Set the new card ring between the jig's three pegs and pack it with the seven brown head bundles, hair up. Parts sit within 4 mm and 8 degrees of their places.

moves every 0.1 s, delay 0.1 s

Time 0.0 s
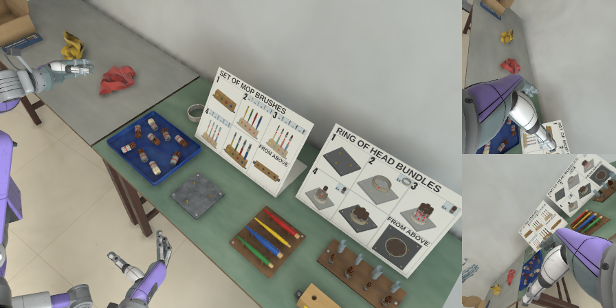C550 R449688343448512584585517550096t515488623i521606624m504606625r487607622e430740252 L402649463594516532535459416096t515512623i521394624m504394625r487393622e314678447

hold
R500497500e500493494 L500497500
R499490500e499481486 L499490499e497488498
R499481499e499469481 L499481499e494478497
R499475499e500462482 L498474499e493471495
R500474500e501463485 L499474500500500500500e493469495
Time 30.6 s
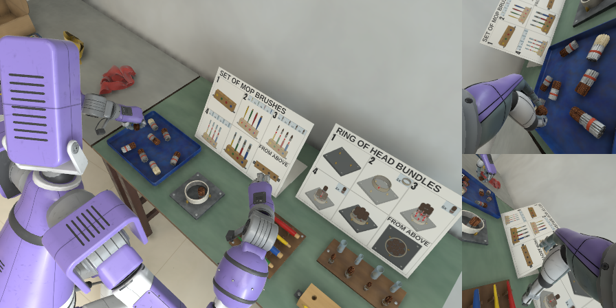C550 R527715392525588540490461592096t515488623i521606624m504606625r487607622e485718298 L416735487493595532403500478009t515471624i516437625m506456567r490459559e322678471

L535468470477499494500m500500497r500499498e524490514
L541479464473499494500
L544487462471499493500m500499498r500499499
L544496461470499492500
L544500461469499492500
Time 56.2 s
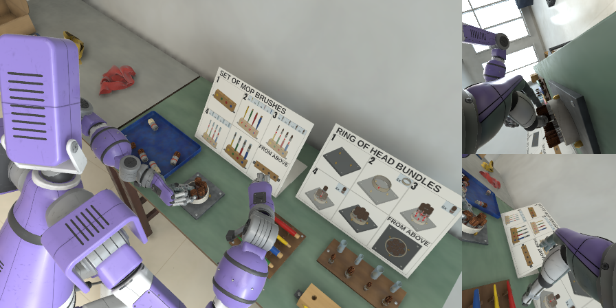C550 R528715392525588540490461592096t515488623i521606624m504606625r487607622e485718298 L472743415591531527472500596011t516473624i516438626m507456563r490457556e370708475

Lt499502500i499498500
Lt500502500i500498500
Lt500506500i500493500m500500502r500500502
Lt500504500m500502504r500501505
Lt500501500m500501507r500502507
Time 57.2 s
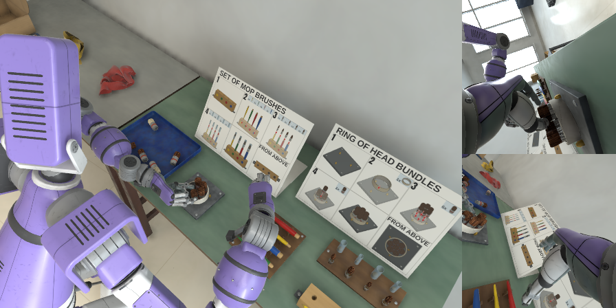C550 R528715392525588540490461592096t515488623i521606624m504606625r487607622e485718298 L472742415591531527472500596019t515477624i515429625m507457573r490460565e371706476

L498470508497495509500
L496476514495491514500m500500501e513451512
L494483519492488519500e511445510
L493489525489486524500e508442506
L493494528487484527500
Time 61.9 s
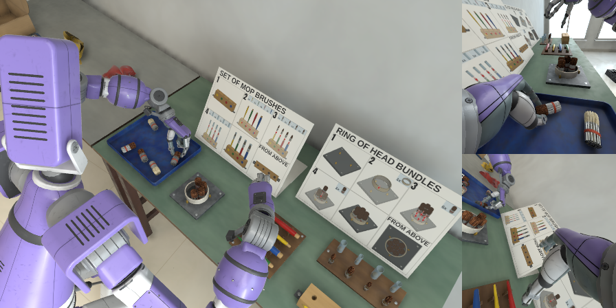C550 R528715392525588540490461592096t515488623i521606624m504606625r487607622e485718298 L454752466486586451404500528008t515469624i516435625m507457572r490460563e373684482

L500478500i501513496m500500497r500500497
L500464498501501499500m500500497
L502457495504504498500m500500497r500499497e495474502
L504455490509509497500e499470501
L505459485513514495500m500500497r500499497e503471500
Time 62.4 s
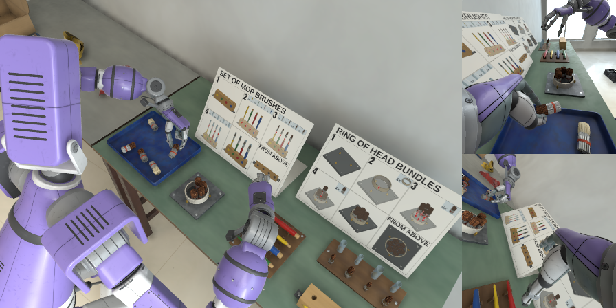C550 R528715392525588540490461592096t515488623i521606624m504606625r487607622e485718298 L455735464485589458406501534008t515469624i515435625m507457567r490459559e370674483

L506469481516518493500e504474498
L507478478518521490500m500500497r500499498
L508486476519523487500
L506497475519523486500
L506498476518523484500m500499499r500499500
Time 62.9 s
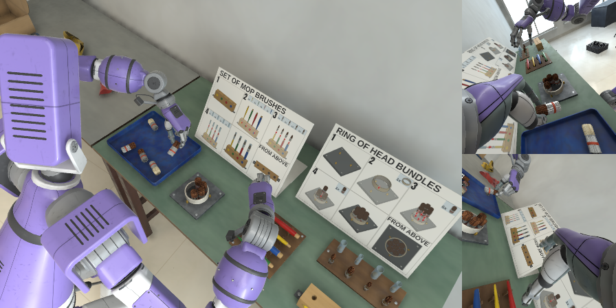C550 R528715392525588540490461592096t515488623i521606624m504606625r487607622e485718298 L458725455492599489422501563008t515469624i515435625m507457564r490458556e372666482

L505500476516523483500e500495499
L505500476514523481500
L505501476513523480500
L504502478511522479500
L504503479509523478500
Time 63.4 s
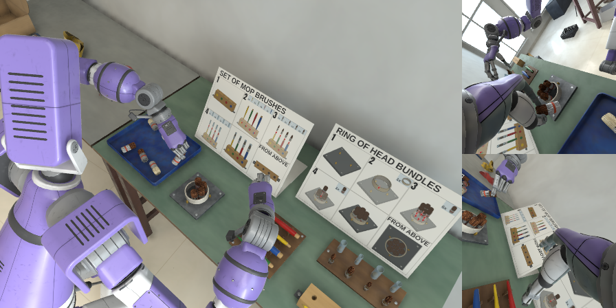C550 R528715392525588540490461592096t515488623i521606624m504606625r487607622e485718298 L463725443531594514458500591008t515469624i515435625m507456563r490457556e372666482

L505503479507523477500e493518502
L505503479506523477500
L505504480504523477500
L505505480502523476500
L505505483500522477500
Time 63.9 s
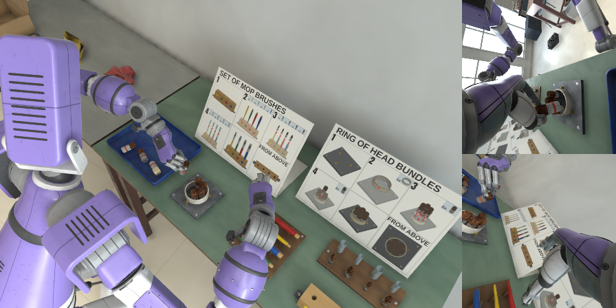C550 R528715392525588540490461592096t515488623i521606624m504606625r487607622e485718298 L466726432566575503495500600008t515469624i515435625m507456563r490457556e369675483

L505504486499519480500
L505504488498515484500
L503503491498511489500
L502502495499507493500
hold
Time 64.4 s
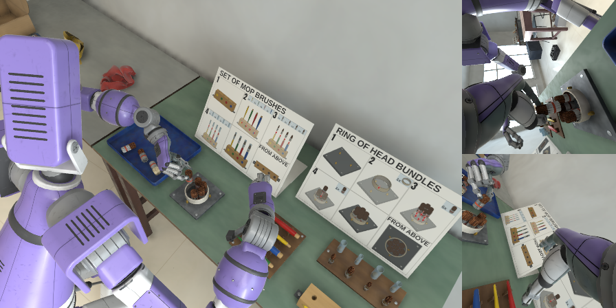C550 R528715392525588540490461592096t515488623i521606624m504606625r487607622e485718298 L469727425583552480523500597008t515469624i515435625m507456563r490457556e367695480

hold
hold
L500502500
L500505501
L500511501500500501500e501501500
L500516501
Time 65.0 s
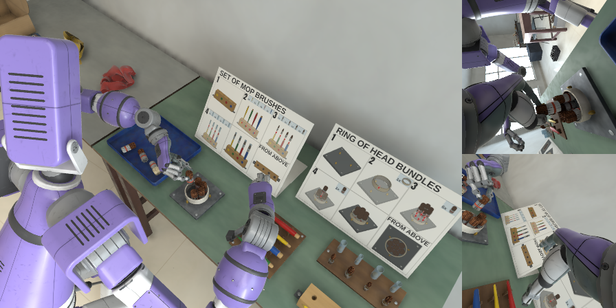C550 R528715392525588540490461592096t515488623i521606624m504606625r487607622e485718298 L469729425583552480524500597008t515469624i515435625m507456563r490457556e367695480

L501521501
L500525501
L500523502
L500518503
L500512503
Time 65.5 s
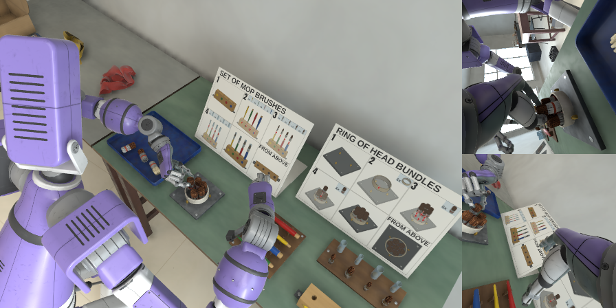C550 R528715392525588540490461592096t515488623i521606624m504606625r487607622e485718298 L469740426583552480524500597008t515469624i515435625m507456563r490457556e368702478

L500508503
L500505502
L500503502
hold
L500500500
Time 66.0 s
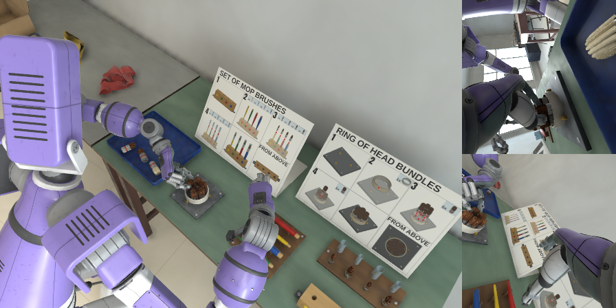C550 R528715392525588540490461592096t515488623i521606624m504606625r487607622e485718298 L469743427583552480524500597008t515469624i515435625m507456563r490457556e367703478

hold
hold
Lt500494498i501507498
Lt500501500i500501500
Li500499500
Lt500501500i500498500
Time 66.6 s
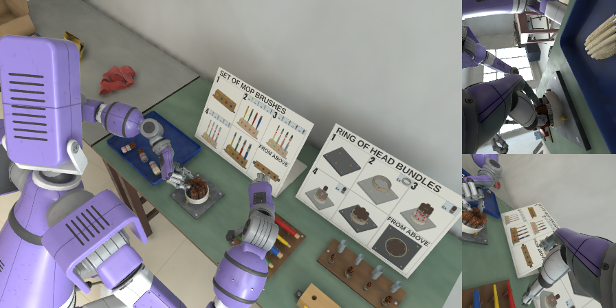C550 R528715392525588540490461592096t515488623i521606624m504606625r487607622e485718298 L469743427583552480524500597010t515470624i515435625m507456563r490457556e367703478

Lt500501500i500498500
Lt500502500i500497500
Lt500502500
Lt500504500i500499500m500501504r500501504
Lt500504500m500501507r500502506
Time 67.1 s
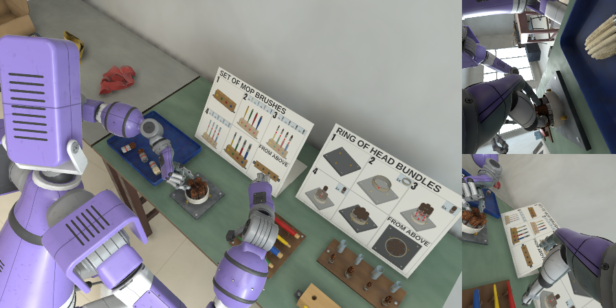C550 R528715392525588540490461592096t515488623i521606624m504606625r487607622e485718298 L469743427583552480524500597014t515473624i515430625m507456563r490457556e367703478

Lm499501508r500503507
L500495500m499500506r500501505e501493502
L500484500i500499500m500500502r500500504
L499474501501498501500m500500502r500500502
L495471503501494504500m500500502
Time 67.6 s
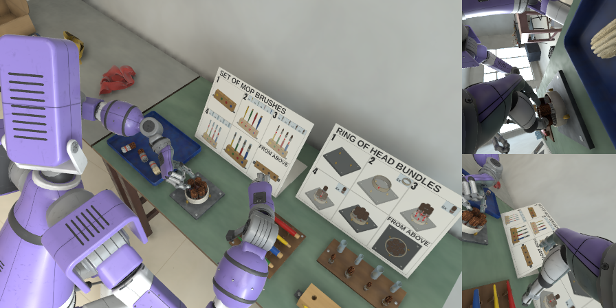C550 R528715392525588540490461592096t515488623i521606624m504606625r487607622e485718298 L469739427583552480523500597017t515476624i515430625m506457572r490460565e367699479

L491474506501489508500
L488480508501484511500m500499501
L485486511501478514500m500499501e489455507
L482493513499474517500e489452505
L480496515497472519500e490456502
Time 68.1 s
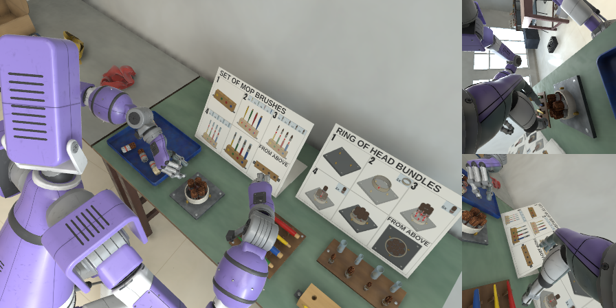C550 R528715392525588540490461592096t515488623i521606624m504606625r487607622e485718298 L463729432575567503496499600018t515476624i515429625m506457574r490460566e361679483

L480498516495471520500e491466500
L481499517493471520500e492477499
L481500517491471519500
L481500518490471517500
L481500519488470516500
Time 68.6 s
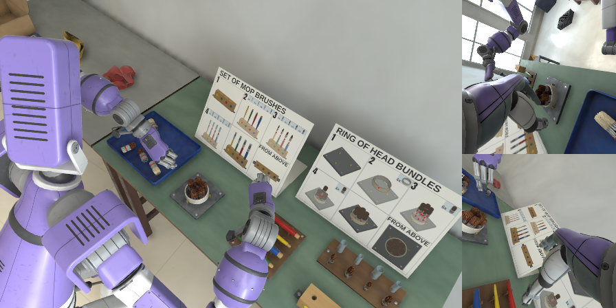C550 R528715392525588540490461592096t515488623i521606624m504606625r487607622e485718298 L452729442540588524448500585018t515476624i515429625m506456574r490460566e356668482

L481502519487471515500
L481503520485471514500
L481503520484471512500e480500497
L480504521483472510500e477500496
L479505521482472508500
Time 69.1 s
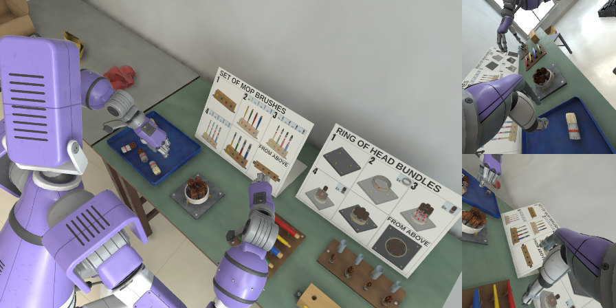C550 R528715392525588540490461592096t515488623i521606624m504606625r487607622e485718298 L442730450509599514414500552018t515476624i515429625m506456574r490460566e349669481

L478507522481471506500
L478507521481471504500
L478508521481472502500
L477510522481472500500
L476512522481472498500
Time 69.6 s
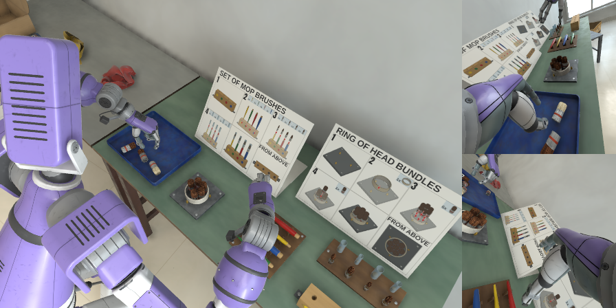C550 R528715392525588540490461591096t515488623i521606624m504606625r487607622e485718298 L429734461501597478400501498018t515476624i515429625m506456574r490460566e329674475

L477511520482474497500
L479511518484476496500
L484509513488482496500
L489507509492487497500
L494504505496492498500
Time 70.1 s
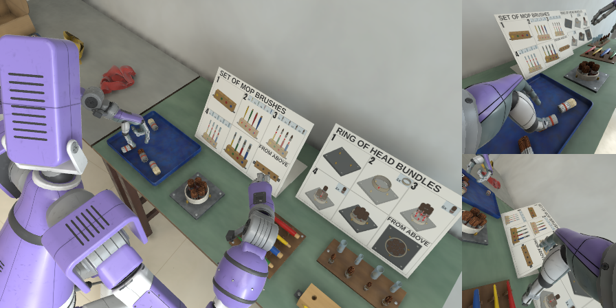C550 R528715392525588540490461591096t515488623i521606624m504606625r487607622e485718298 L419739469521587456409500458018t515476624i515429625m506456574r490460566e316677467

L497502502
hold
L500500500500500500500
hold
L500506500t500503500i500498500
L500518500499501500500
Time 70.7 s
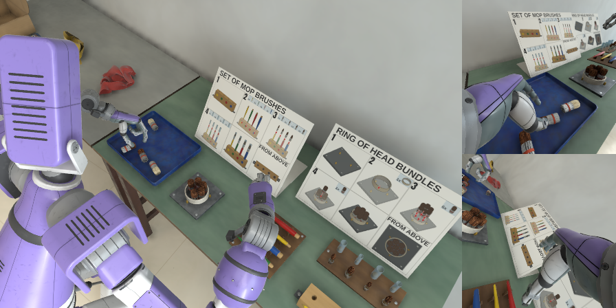C550 R528715392525588540490461592096t515488623i521606624m504606625r487607622e485718298 L418740470524586455412500453018t515476624i515429625m506456574r490460566e315677466

L500525500
L501525500
L501520500
L500515500
L499509500
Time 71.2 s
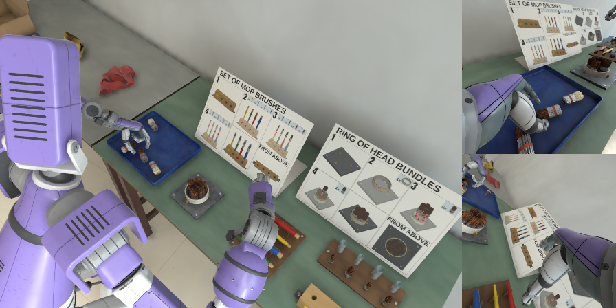C550 R528715392525588540490461592096t515488623i521606624m504606625r487607622e485718298 L419750470524586454411500454022t515479624i515427625m506456574r490460566e319679469

hold
hold
hold
Lt500495500i500504500
hold
Li500504500
